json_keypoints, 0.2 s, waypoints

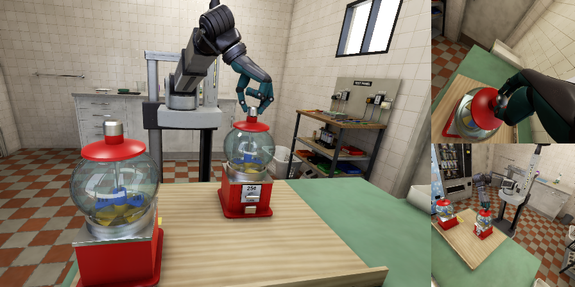R 679 185 315, -1 0 -100, 31 95 0, 25, tips 15 29 122, 24 68 123, 6 68 123, -8 30 74, -17 31 65. Base. Camera 1234 -17 401, -93 17 -32, 16 98 6
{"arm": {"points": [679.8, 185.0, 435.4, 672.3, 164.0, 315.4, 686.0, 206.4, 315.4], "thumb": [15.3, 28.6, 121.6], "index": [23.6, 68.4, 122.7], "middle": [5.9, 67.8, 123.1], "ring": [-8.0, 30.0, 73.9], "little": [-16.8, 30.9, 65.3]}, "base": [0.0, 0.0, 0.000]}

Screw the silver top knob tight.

{"arm": {"points": [679.2, 185.7, 435.2, 670.3, 173.3, 315.3, 686.9, 198.4, 315.2], "thumb": [17.1, 46.7, 115.5], "index": [22.6, 61.5, 121.4], "middle": [6.0, 59.2, 120.2], "ring": [-8.1, 29.2, 70.7], "little": [-15.8, 30.0, 61.3]}, "base": [-0.4, 0.6, 0.000]}
